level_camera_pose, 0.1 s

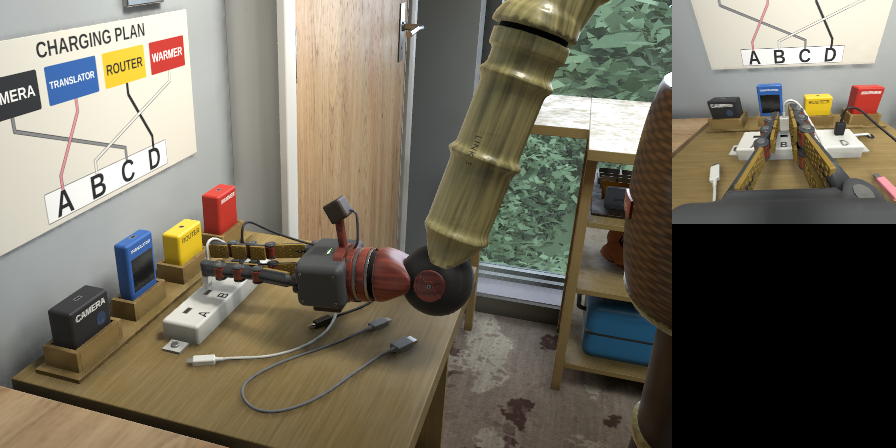R -143 385 773, -94 10 33, 33 -1 94, 15. Base. Camera 457, 0 39 92, 100 -1 0
R464596443406510533533499594015 B500500500

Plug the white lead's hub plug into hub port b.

R464595443407512533533499594000
